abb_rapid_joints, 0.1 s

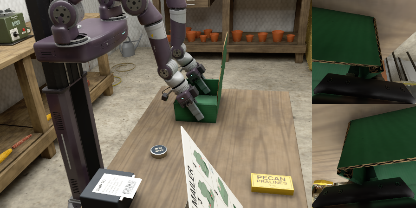R joints -13 46 66 56 23 -20 -13, 510 -111 30, 54 -1 -84, -3 100 -4, 15. L joints -12 65 24 94 16 -36 -4, 499 135 33, 55 5 -83, -1 100 5, 26. Torso joints 831. Base. Camera 714 -1188 640, -30 84 -45, 95 29 -8
T_ROB_R: MoveAbsJ [-13.4,46.0,65.5,55.7,23.1,-20.1,-13.1], vmax, fine, tool0;
T_ROB_R: g_MoveTo 15.5;
T_ROB_L: MoveAbsJ [-11.8,65.0,24.1,93.7,16.1,-36.4,-4.4], vmax, fine, tool0;
T_ROB_L: g_MoveTo 25.8;
Set_torso [830.9];
Set_base [0.0,0.0,0.0];

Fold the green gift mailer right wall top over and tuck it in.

T_ROB_R: MoveAbsJ [-13.8,49.8,65.7,53.3,23.5,-24.0,-13.9], vmax, fine, tool0;
T_ROB_R: g_MoveTo 7.0;
T_ROB_L: MoveAbsJ [-12.4,62.9,25.2,95.9,16.2,-38.9,-4.2], vmax, fine, tool0;
T_ROB_L: g_MoveTo 39.8;
Set_torso [828.9];
Set_base [0.1,0.0,0.0];
